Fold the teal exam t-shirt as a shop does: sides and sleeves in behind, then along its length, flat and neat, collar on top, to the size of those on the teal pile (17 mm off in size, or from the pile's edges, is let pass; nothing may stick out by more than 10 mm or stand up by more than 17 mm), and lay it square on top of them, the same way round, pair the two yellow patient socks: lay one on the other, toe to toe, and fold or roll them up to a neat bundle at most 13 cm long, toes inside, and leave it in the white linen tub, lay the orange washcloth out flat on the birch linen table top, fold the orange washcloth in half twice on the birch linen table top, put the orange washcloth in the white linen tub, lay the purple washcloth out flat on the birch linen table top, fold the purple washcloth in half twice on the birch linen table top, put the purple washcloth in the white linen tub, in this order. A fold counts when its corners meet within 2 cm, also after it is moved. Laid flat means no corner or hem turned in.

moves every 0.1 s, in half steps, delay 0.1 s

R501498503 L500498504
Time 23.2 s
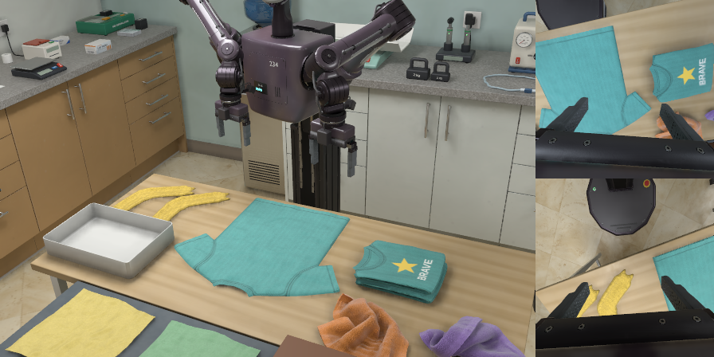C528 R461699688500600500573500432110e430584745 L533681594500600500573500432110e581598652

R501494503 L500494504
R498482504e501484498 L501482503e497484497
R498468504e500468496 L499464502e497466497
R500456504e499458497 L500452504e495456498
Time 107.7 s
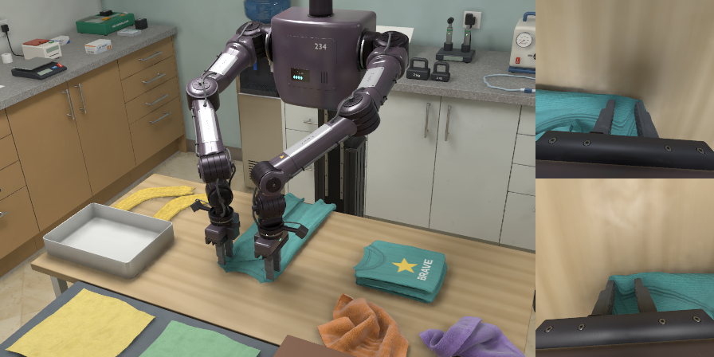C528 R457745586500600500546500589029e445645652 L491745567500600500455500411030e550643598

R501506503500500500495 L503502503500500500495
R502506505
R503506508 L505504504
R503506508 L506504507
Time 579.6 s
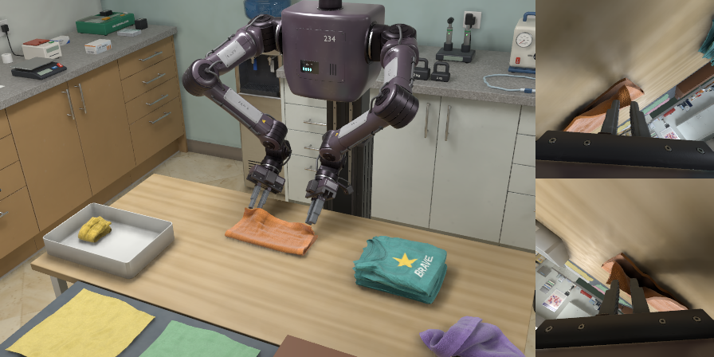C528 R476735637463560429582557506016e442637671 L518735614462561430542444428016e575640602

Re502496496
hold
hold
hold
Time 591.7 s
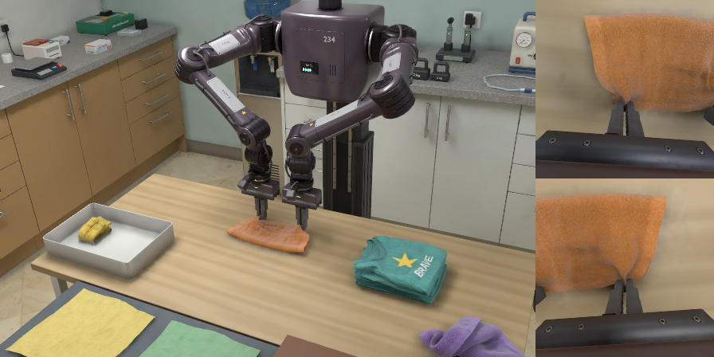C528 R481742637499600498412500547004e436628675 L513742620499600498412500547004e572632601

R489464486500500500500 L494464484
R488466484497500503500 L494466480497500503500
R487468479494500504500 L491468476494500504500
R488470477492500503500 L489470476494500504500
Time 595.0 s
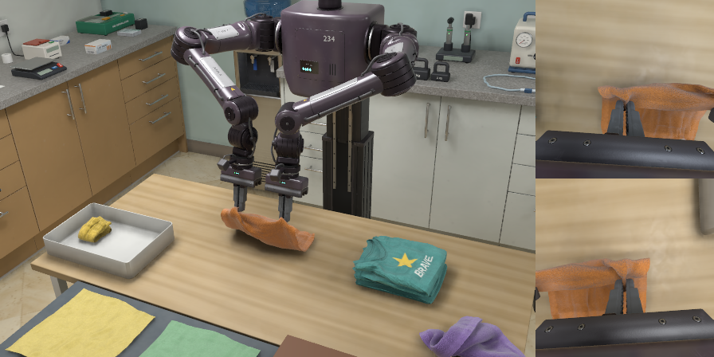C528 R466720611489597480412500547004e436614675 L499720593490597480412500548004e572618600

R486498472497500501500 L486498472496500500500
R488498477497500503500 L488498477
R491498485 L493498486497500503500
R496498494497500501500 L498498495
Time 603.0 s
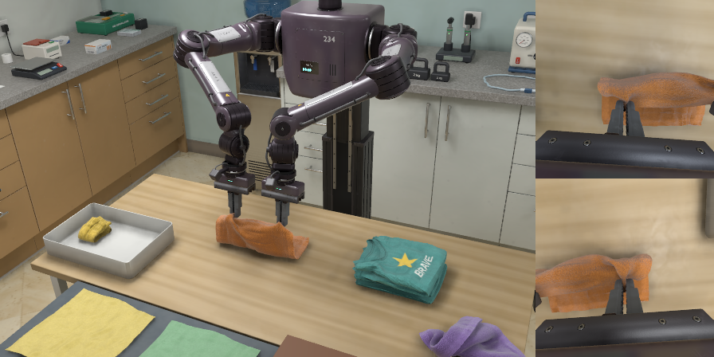C528 R464723609494599489412500547004e438616673 L498723593494599489412500547004e569620601

R510518522503500499500 L511518520503498499500
R510520522503500499500 L511520520503500497500
R510520522503502499500 L510522522503500497500
R510522522503502497500 L512522523504500500500
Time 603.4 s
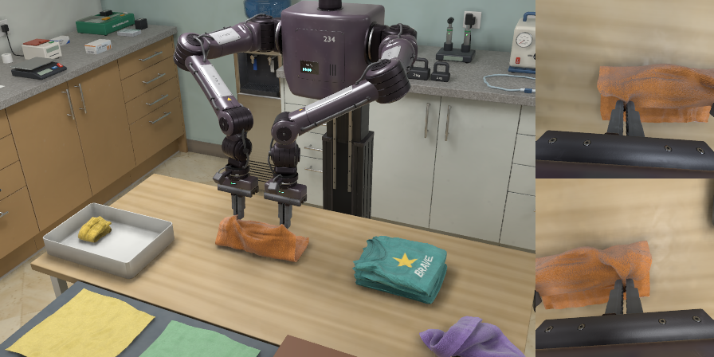C528 R466727613495599491412500547004e437618673 L500727597495600491412500547004e569623601

R510524522503500497500 L512522523504500500500
R510524522503500497500 L511524520503500497500
R510522522503500499500 L510524522503500497500
R510524522504500500500 L510524522503500497500
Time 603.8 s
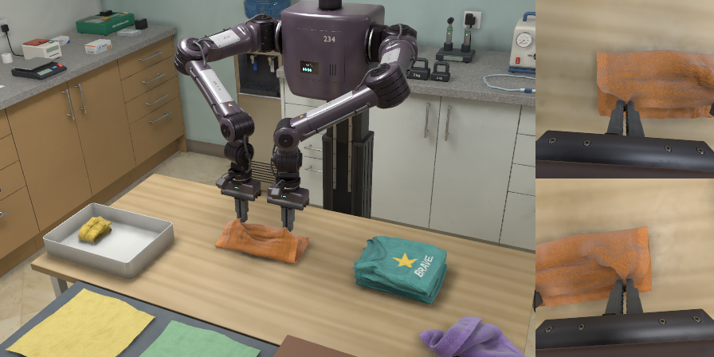C528 R468732617497600494412501548004e437621674 L502733602497600494412500547004e569626601

R511522520505500498500 L511522520503500497500
R509522519 L512522518503500499500
R509522519503500499500 L510520517503500499500
R510518517503500497500 L510518517503500497500
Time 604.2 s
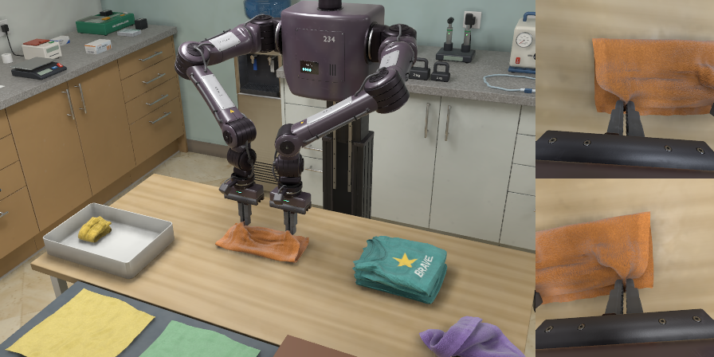C528 R470738621498600497412500548004e437625674 L504738606498600497412500547004e569629602

R509516515503500497500 L510518517505500498500
R507516514503500499500 L507516514
R508512512503500499500 L506512511503500499500
R505506509 L506506507
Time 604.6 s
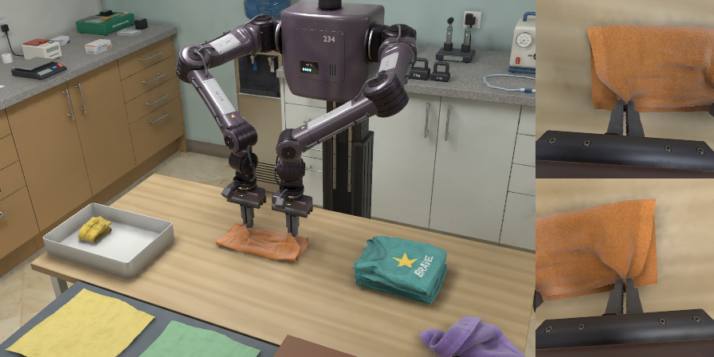C528 R472742624500600499412500548004e437627673 L505742609499600500412499547004e568632602

L505502504
hold
hold
R503504508 L506502507
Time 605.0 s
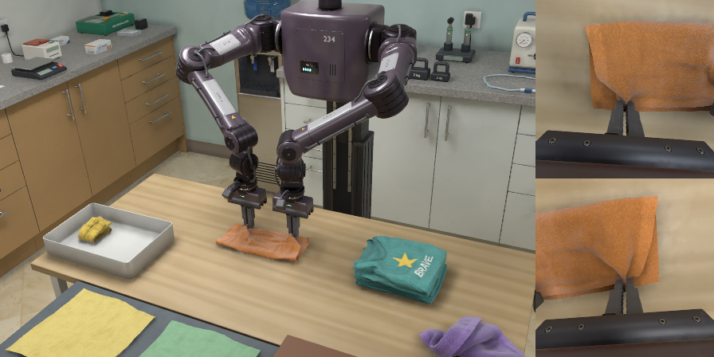C528 R472742625500600500412500548004e437628673 L506743610500600500412499547004e568633602

R506508511502498501500 L508506512498502499500
R504506511 L507506509
hold
hold
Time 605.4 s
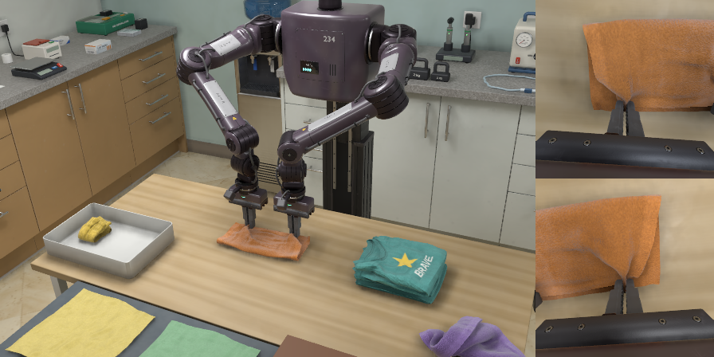C528 R473744626500600500412500547004e438629673 L507744611500600500412500547004e568633602

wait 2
R499502502
L502500501
R501500503
hold
R499502502
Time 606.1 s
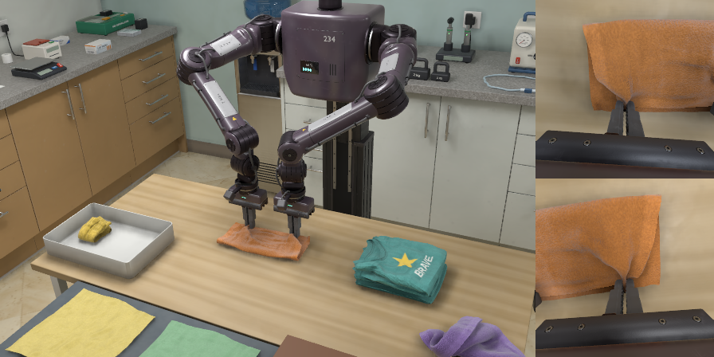C528 R473744626500600500412500547004e438629673 L507744611500600500412500547004e568634602

L501502503
hold
hold
L502500501
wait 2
R498502504499500502533 L504500500500500500534
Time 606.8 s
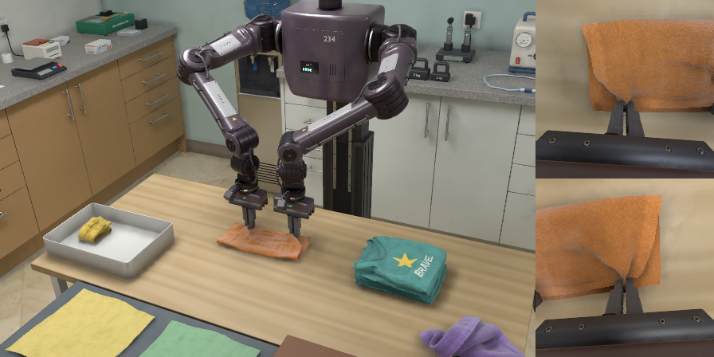C528 R473744626500600500412500547004e438629673 L507744611500600500412500548004e568634602

R493502506 L510500498
R490500509 L512500497
R487500510 L516502494
R488500508 L514500493
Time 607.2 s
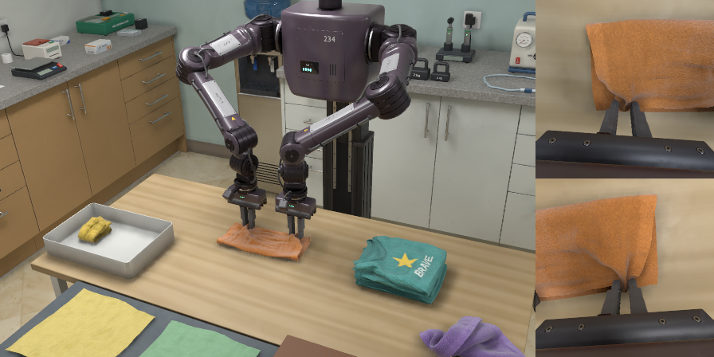C528 R471744627500600500412500547019e437629674 L508744610500600500412500548025e569634602

R491500507 L511498496
R493500506 L508498497
hold
R498502504
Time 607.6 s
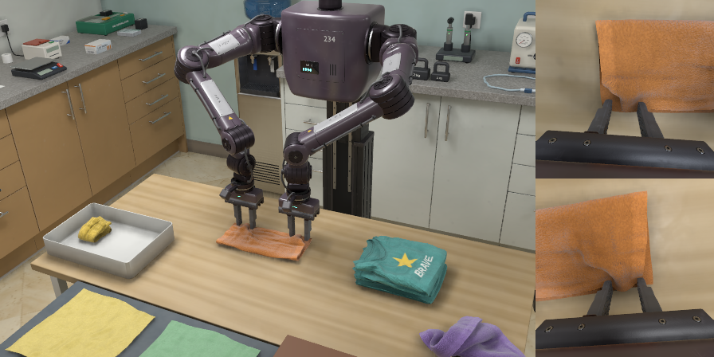C528 R470744628500600500412500547037e436629675 L510744609500600500412500548038e572633601

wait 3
R498502504500500500513
R496502505
R493502506
R493500506
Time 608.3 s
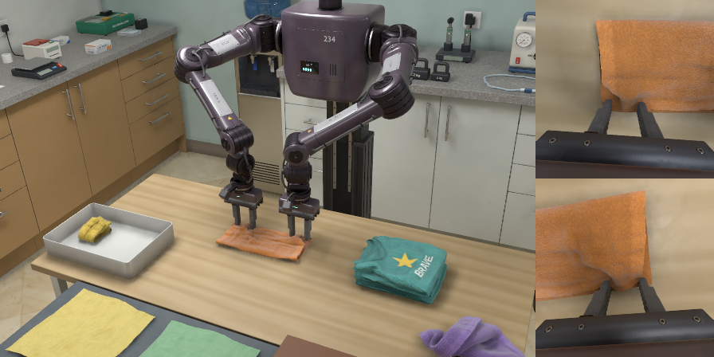C528 R469744628500600500412500547049e435629676 L510744609500600500412500548038e572633601

R496502505
R498502504500500500497
hold
R499502502502500501509
